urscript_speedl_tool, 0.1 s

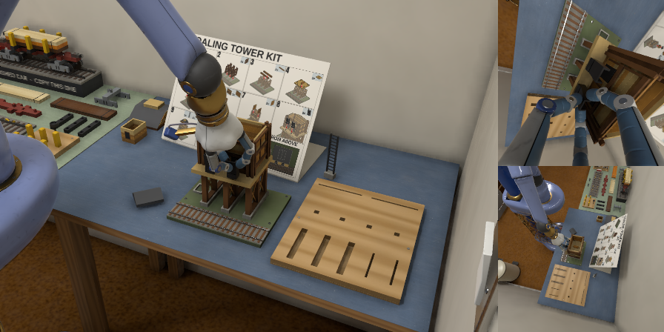R -32 583 873, 18 93 33, 46 -38 80, 14, tips 0 -6 146, 17 8 146, -17 9 146. Base. Camera 733, 1 56 83, 100 -1 0

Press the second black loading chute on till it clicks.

speedl(in_tool([0.000, 0.000, 0.000, 0.00, 0.00, 0.00]), a=5)
rq_move(254)
set_thumb([0.000, -0.016, 0.002])
set_index([0.035, 0.016, 0.018])
set_middle([-0.036, 0.014, 0.016])
set_base([0.000, 0.000, 0.00])
